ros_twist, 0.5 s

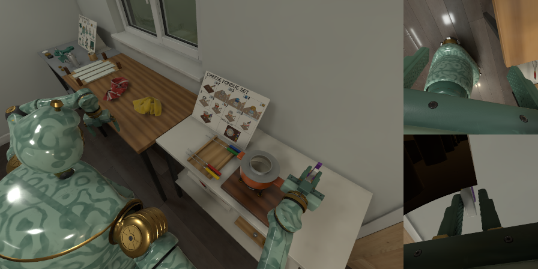R 508 -644 251, 95 -30 1, 30 95 0, 22. L 417 297 138, -1 -1 -100, 65 -76 0, 110. Base. Camera 59 -458 824, 59 31 -75, 43 -90 -4

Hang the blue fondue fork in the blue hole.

right_twist: {linear: {x: -0.001, y: 0.001, z: 0.006}, angular: {x: 0.00, y: 0.00, z: 0.00}}
right_gripper: {position: 0.021}
left_twist: {linear: {x: 0.000, y: 0.000, z: 0.000}, angular: {x: 0.00, y: 0.00, z: 0.00}}
left_gripper: {position: 0.110}
cmd_vel: {linear: {x: 0.000, y: 0.000}, angular: {z: 0.000}}
